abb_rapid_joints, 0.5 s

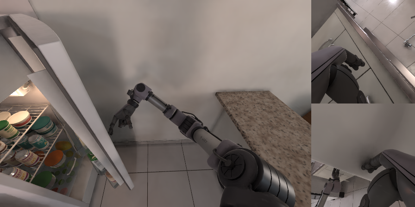R joints 28 44 88 108 -96 39, 490 -308 1015, -49 84 -22, 83 37 -41, 96, tips 15 -12 123, 26 102 126, 5 106 125, -11 40 66, -27 38 59. L joints 0 5 89 100 49 -7, 547 394 775, 97 21 -11, 21 -98 -2, 96, tips 15 10 123, 26 -102 126, 5 -104 125, -16 -104 122, -39 -100 105. Torso joints 480. Base. Camera 194 -75 1517, 30 -65 -70, -91 -41 0
T_ROB_R: MoveAbsJ [28.3,43.9,88.2,108.4,-96.3,39.0], vmax, fine, tool0;
T_ROB_R: g_MoveTo 96.0;
T_ROB_R: Set_thumb [14.7,-12.4,122.8];
T_ROB_R: Set_index [25.5,101.8,125.6];
T_ROB_R: Set_middle [5.0,106.5,125.5];
T_ROB_R: Set_ring [-11.3,39.8,65.8];
T_ROB_R: Set_little [-27.0,37.6,59.5];
T_ROB_L: MoveAbsJ [0.2,5.1,88.6,99.9,49.1,-6.8], vmax, fine, tool0;
T_ROB_L: g_MoveTo 96.0;
T_ROB_L: Set_thumb [15.1,9.7,123.5];
T_ROB_L: Set_index [25.5,-101.8,125.6];
T_ROB_L: Set_middle [5.0,-103.9,125.2];
T_ROB_L: Set_ring [-15.9,-103.5,122.1];
T_ROB_L: Set_little [-39.2,-99.6,104.5];
Set_torso [479.6];
Set_base [0.0,0.0,0.0];

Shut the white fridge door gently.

T_ROB_R: MoveAbsJ [28.9,27.9,89.2,101.7,-88.9,45.5], vmax, fine, tool0;
T_ROB_R: Set_thumb [14.8,-12.6,122.7];
T_ROB_R: Set_index [25.7,106.7,124.0];
T_ROB_R: Set_middle [5.0,105.8,125.4];
T_ROB_R: Set_ring [-11.5,40.1,65.7];
T_ROB_R: Set_little [-27.2,37.6,59.3];
T_ROB_L: MoveAbsJ [0.2,5.2,88.6,99.9,49.0,-6.8], vmax, fine, tool0;
T_ROB_L: Set_thumb [14.9,10.6,123.5];
T_ROB_L: Set_index [25.7,-103.8,124.6];
T_ROB_L: Set_middle [5.0,-103.2,125.6];
T_ROB_L: Set_ring [-15.8,-103.6,122.1];
T_ROB_L: Set_little [-39.3,-101.2,103.4];
